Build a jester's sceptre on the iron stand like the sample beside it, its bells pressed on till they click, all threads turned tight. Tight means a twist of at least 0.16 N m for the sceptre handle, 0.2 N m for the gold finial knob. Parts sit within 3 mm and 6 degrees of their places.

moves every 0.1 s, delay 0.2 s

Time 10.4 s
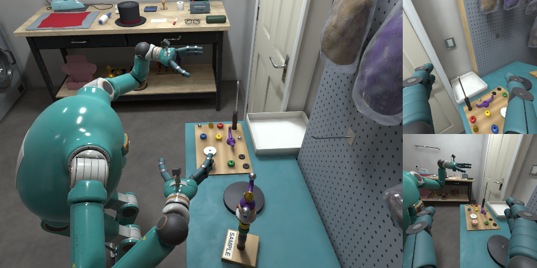C541 R487655400509508599599487492126t500425646i512574647m488574647e426698324 L490639527594506466465528410126t500575645i512426647m488426647e412694589

hold
R500497500e505505504 L499497500e497494502
R499490500e513510511 L499489500500500499500e491483504
R498482500500500499500e518508516 L499480500e487473505
R498475500e520500517 L498474500e487466504
R499471500500500499500e520492516 L498470499500500499500e489463504
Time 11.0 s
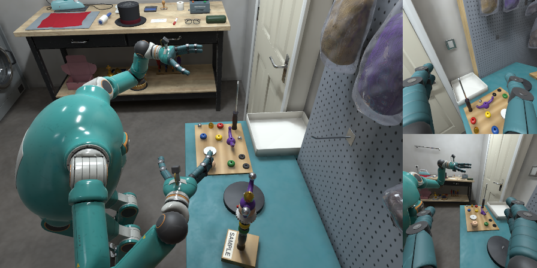C541 R487652400509508599599487492126t500425646i512574647m488574647e429700326 L490636527594506466466528410126t500575645i512426647m488426647e410690590

R499475500e514489513 L499474500e489469502
R499479500e509487511 L499478500e490473500
R500481500e506486510 L499481500e490477499
R500482500e505486510 L500482500e489477498
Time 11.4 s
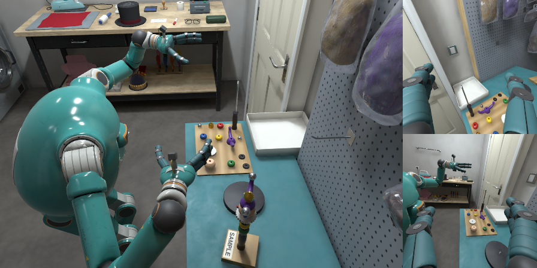C541 R486640400509507599599485492126t500425646i512574647m488574647e437698332 L489624527594505466466528410126t500575645i512426647m488426647e405675591

R501483500e505486512 L501483500e488476498
R502488501500500501500e502487513 L502489500500500501500e486479497
R503496501499499502500e500493513 L504499501500500502500e487487497
R503503501e500499508 L504505502500500502500e492496498
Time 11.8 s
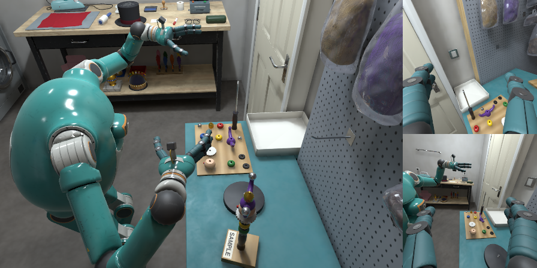C541 R486632400509507599599485492126t500425646i512574647m488574647e439692337 L489615527594505466466528410126t500575645i512426647m488426647e401665591

Re501502502 Le498500500
L500500500
hold
hold
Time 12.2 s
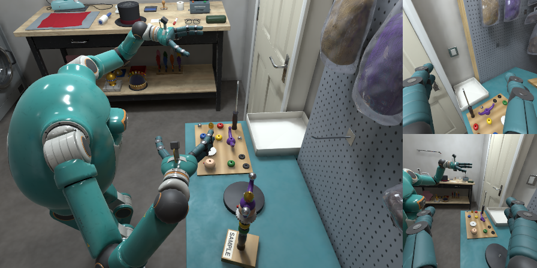C541 R487633400508508599599488493126t500425646i512574647m488574647e440690341 L490617528594507466465527410126t500575645i512426647m488426647e397662590

R498499499
R497499499
R492499498
R485500496
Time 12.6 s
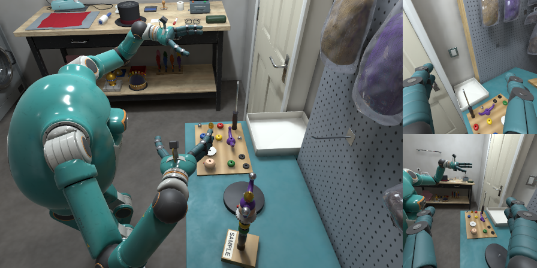C541 R487633400509508599599487493126t500425646i512574647m488574647e440690340 L490617527594507466465528410126t500575645i512426647m488426647e397661590

R476500494
R469499492
R467500492
R469500492500500500500
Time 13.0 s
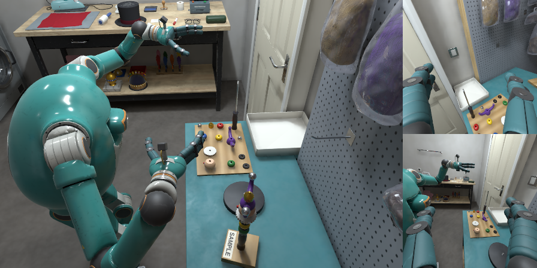C541 R479633398509508599599487492126t500425646i512574647m488574647e436692340 L490616527594507466465528410126t500575645i512426647m488426647e397661590

R475500494
R483500496
R491500497
R496499499
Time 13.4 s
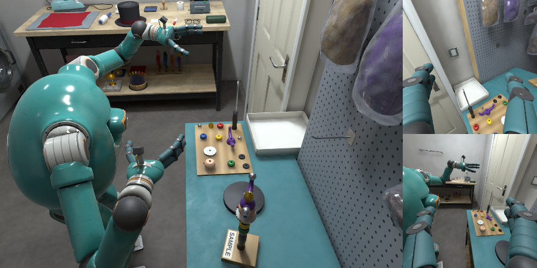C541 R467633395509508599599487492126t500425646i512574647m488574647e428695339 L490616527594506466465528410126t500575645i512426647m488426647e397661590

hold
hold
hold
B500499500
B501496498
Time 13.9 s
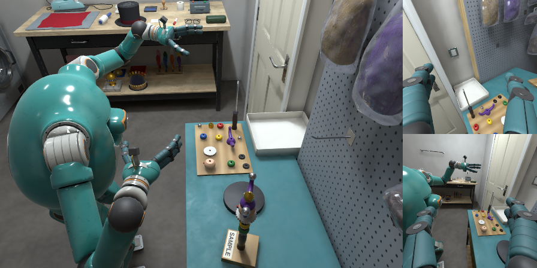C541 R465633395509508599599487492126t500425646i512574647m488574647e427695338 L490616527594506466465528410126t500575645i512426647m488426647e397661590

B503491496
B504486495
B505482493
B506478491
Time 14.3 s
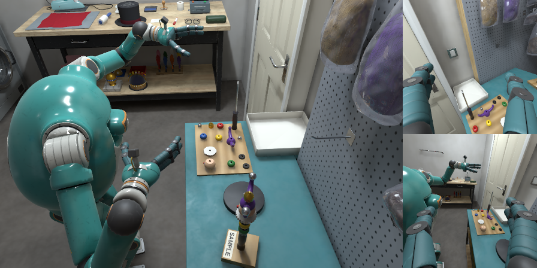C541 R466633392510508599599487492126t500425646i512574647m488574647e427695337 L492616525593506465465528411126t500575645i512426647m488426647e399661588

B507475490
B508472489
B509469488
B509466487
